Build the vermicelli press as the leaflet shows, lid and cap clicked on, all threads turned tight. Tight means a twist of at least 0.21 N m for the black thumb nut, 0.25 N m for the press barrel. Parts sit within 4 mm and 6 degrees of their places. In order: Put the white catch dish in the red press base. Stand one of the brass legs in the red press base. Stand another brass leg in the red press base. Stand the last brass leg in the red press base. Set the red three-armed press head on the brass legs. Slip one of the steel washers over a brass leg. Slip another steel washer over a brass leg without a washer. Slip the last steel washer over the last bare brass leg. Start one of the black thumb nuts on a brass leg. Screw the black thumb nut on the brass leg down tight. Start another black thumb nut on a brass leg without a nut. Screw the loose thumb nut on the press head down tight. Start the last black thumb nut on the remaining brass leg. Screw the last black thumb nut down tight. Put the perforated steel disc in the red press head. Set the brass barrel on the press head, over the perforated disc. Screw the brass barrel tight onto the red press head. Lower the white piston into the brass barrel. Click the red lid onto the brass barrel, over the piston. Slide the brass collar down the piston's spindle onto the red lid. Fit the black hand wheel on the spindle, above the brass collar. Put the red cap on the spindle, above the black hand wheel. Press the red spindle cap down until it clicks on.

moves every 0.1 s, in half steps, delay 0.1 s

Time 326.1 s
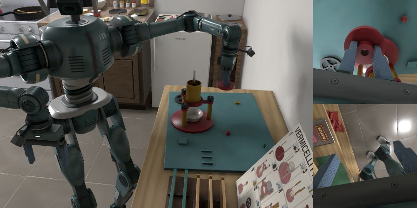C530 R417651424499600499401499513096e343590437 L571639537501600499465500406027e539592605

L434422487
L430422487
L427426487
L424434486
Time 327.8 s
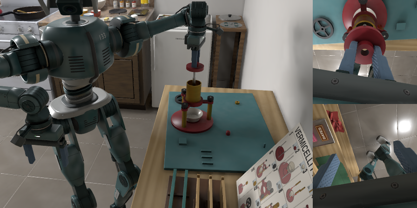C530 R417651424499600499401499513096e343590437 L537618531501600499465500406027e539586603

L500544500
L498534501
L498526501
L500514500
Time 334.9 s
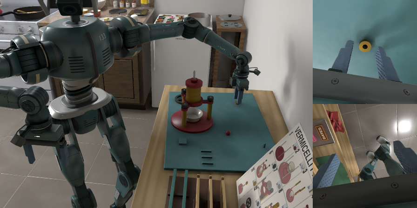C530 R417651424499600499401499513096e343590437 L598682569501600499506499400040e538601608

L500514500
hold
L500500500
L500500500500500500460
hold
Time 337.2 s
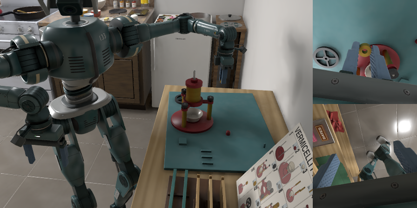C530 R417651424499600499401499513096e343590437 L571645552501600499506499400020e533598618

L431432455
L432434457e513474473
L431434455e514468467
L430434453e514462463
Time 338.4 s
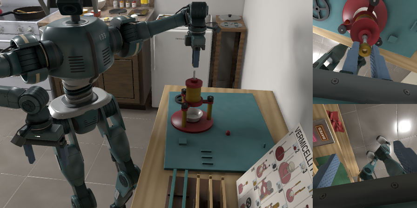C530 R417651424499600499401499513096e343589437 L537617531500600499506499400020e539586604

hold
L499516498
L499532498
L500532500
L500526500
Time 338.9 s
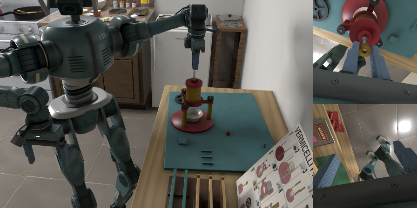C530 R417651424499600499401499513096e343589437 L537621531500600499506499400020e539587604

L499526498
L500532500
L500530500
L500526500
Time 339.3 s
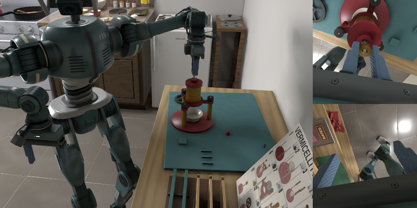C530 R417651424499600499401499513096e343589437 L537627531500600499506499400020e539589605

L500514500
L500504500
hold
hold
L500500500500500500510
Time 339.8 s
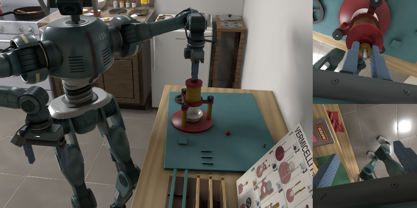C530 R417651424499600499401499513096e343589437 L537630531500600499506499400020e539590606

hold
hold
hold
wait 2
R500474500 L500478500
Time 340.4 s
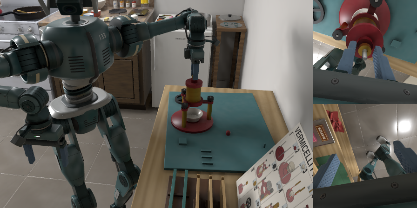C530 R417651424499600499401499513096e343589437 L537630531500600499506499400030e539590606

R500446500 L502456499
R500426500 L502450499
R501416502 L500458500
R499424503 L500474500
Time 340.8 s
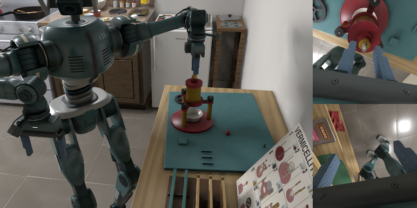C530 R417641424499600499401499513096e343587437 L538623531500600499506499400030e539588604

R498442501
R500470500
hold
hold
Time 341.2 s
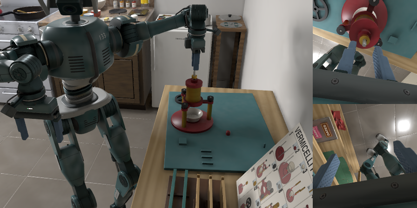C530 R417628424499600499401499513096e344584437 L537620531500600499506499400030e539587604

R500500500
hold
B499502507
B498504521
B496507537
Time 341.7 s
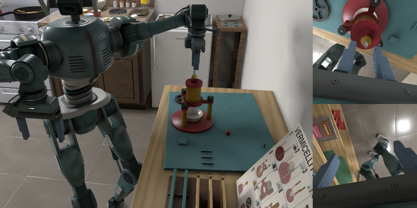C530 R419628425499600499401499512096e345584437 L538620533501600499507499400030e539587605

B494510551
B492512561
B491513568
B491514572
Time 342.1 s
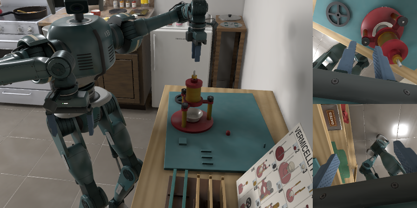C530 R440628432499600499400499496096e363584433 L541620558501600499523499403030e531587626

B492514572
B492512566
B493511559
B494509549
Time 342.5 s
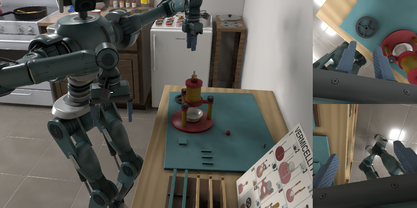C530 R467628447499600499403499475096e391584431 L539620591501600499543499410030e515587656

B496507535
B498504521
B499502509
R499500498502500499500 B500502511
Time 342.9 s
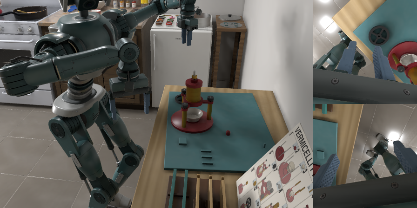C530 R478628455499600498406499466096e406584433 L535620605501600499551499414030e503587670

B500505525
B500509541
B499513553
R501500502 B499515563
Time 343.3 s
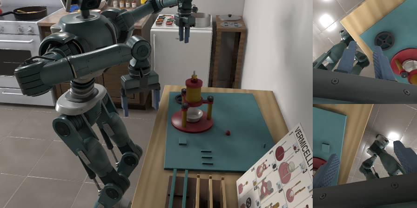C530 R488628463500600499409500458096e416584434 L532620618501600499559499419030e496587678

B499516568
B498516570
R500500500 B498516570
B499514565
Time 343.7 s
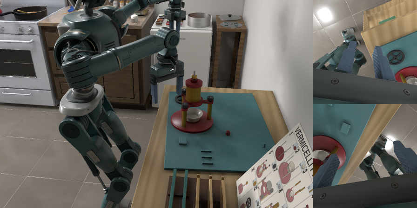C530 R510628487500600499420499440096e445584443 L521620647501600499574499433030e474587698

B499512557
B499510544
B500507531
B500503516
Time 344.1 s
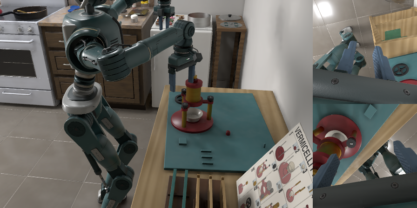C530 R523628508500600499431499428096e467584455 L508620668501600499584499446030e452587711

hold
hold
hold
hold
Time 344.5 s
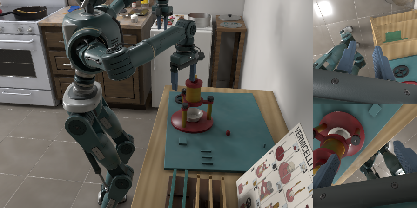C530 R524628509500600499432499427096e471584457 L507620669501600500585499447030e448587713

hold
hold
R500496500
R500476500
R496456505500500500514
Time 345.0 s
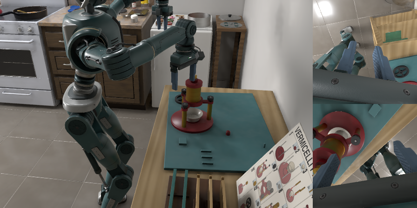C530 R524628510500600499432499427096e471584457 L507620669501600500585499447030e449587713

R484466522500496500500
R475490547499492498500
R475518572497488499500
R481540592497486499500e545484533
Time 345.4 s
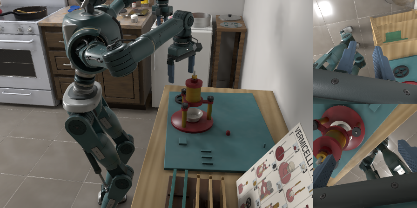C530 R521622515501600499434500425110e472581459 L507620669501600500585499447030e449587713

R489550599498484496500e556484545
R496554599498482496500e564492552
R503558598498482496500e570498563
R508558596501482497500e567500571
